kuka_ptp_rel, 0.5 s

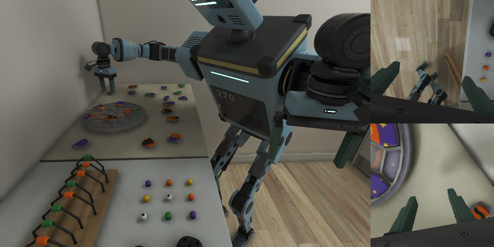R joints -4 87 44 92 88 -97 -23, 401 -616 74, 0 1 -100, 38 -92 -1, 54. L joints 122 73 -60 121 -73 115 -90, 392 363 201, 0 0 -100, 61 -79 0, 110. Torso joints 324. Base. Camera 773 445 439, -58 -66 -48, -76 65 1

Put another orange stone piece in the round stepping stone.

R: PTP_REL {A1 1.58, A2 -2.63, A3 0.75, A4 -19.13, A5 -5.28, A6 -0.24, A7 -59.36}
L: PTP_REL {A1 -0.02, A2 -0.01, A3 -0.02, A4 -0.05, A5 -0.04, A6 -0.01, A7 -0.05}
